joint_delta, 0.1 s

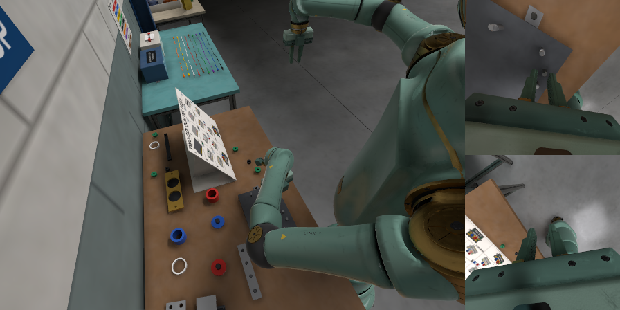R joints 90 72 -83 80 128 -117 106, 442 -523 321, 0 0 -100, -87 -50 0, 23. L joints 52 11 -90 91 82 -101 80, 336 -4 48, 0 0 -100, -54 -84 0, 20. Torso joints 485. Base. Camera 227 429 806, 35 -55 -76, -89 -44 -10

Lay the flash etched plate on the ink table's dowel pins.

R500500500501500500501500 L520560509554532486475500 B500500500
